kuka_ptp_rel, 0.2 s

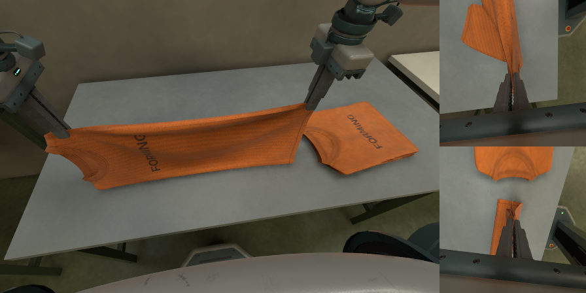R joints 122 58 -110 127 -72 87 -26, 463 -296 1051, 0 0 -100, -100 -1 0, 4. L joints 120 62 -107 127 107 -90 -25, 456 314 1051, 0 0 -100, -100 -2 0, 5. Torso joints 680. Base. Head -8 55. Camera 126 -10 1394, 56 -8 -82, -14 -99 0

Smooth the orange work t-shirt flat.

R: PTP_REL {A1 0.09, A2 -0.03, A3 0.14, A4 -0.21, A5 0.18, A6 0.20, A7 -0.15}
R: GRIP(2.8)
L: PTP_REL {A1 0.07, A2 -0.03, A3 0.15, A4 -0.21, A5 0.17, A6 -0.20, A7 -0.14}
L: GRIP(2.3)
